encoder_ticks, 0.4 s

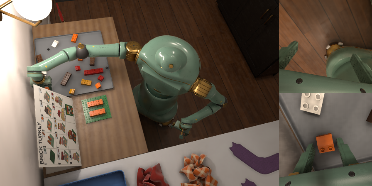R joints 118 59 -86 42 -136 121 82, 605 -603 829, 0 1 -100, -63 78 1, 46. L joints -13 38 -12 129 53 -101 62, 286 292 495, 1 0 -100, -1 -100 0, 110. Torso joints 106. Base. Camera 907 89 2122, -41 -12 -90, -48 87 11
3386,2716,1071,2523,503,3429,2985,46,1905,2485,1911,3520,2654,901,2756,110,106,0,0,2048

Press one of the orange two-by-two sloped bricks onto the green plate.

3379,2716,1074,2524,507,3423,2989,0,1905,2485,1911,3520,2654,901,2756,110,106,0,0,2048
